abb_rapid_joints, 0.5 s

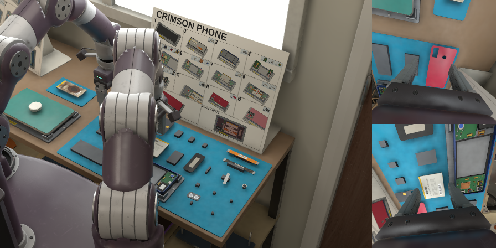R joints -30 45 20 77 0 38 -60, 465 43 47, 0 0 -100, -100 1 0, 70. L joints 3 43 18 79 0 39 -95, 526 217 68, 0 0 -100, 100 -2 0, 78. Torso joints 718. Base. Camera -397 -586 1066, 63 38 -67, 52 -85 1
T_ROB_R: MoveAbsJ [-29.7,45.4,20.0,77.0,0.3,37.5,-59.8], vmax, fine, tool0;
T_ROB_R: g_MoveTo 70.0;
T_ROB_L: MoveAbsJ [3.4,43.3,18.1,79.2,0.1,39.3,-94.7], vmax, fine, tool0;
T_ROB_L: g_MoveTo 78.2;
Set_torso [718.0];
Set_base [0.0,0.0,0.0];

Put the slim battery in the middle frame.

T_ROB_R: MoveAbsJ [-29.9,46.4,19.5,75.7,0.5,37.9,-59.7], vmax, fine, tool0;
T_ROB_L: MoveAbsJ [3.4,43.3,18.1,79.1,0.2,39.3,-94.8], vmax, fine, tool0;
